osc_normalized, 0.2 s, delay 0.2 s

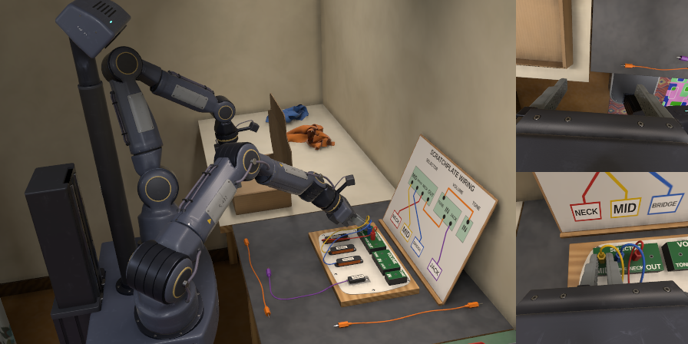R 644 181 63, 72 0 -70, 0 -100 0, 12. L 289 360 199, 8 0 -100, 0 -100 0, 110. Base. Camera 160 -1200 975, 11 89 -44, 98 -17 -8

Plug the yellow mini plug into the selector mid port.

[0.000, 0.000, 0.000, 0.000, 0.000, 0.000, 0.50, 0.000, 0.000, 0.000, 0.000, 0.000, 0.000, -1.00, 0.000, 0.000, 0.000]
